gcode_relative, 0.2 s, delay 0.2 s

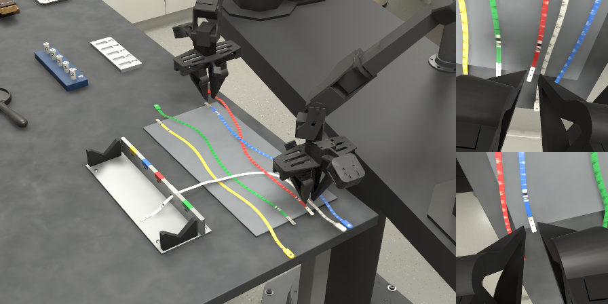R 345 -118 35, 0 0 -100, 98 20 0, 16. L 309 284 35, 0 0 -100, -100 -9 0, 16. Camera 842 1137 859, -32 -74 -59, -92 39 1

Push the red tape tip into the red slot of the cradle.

T2 G91 G1 X0.2 Y-0.1 Z-6.9 A-0.1 B-0.2 C-0.6 S16.1
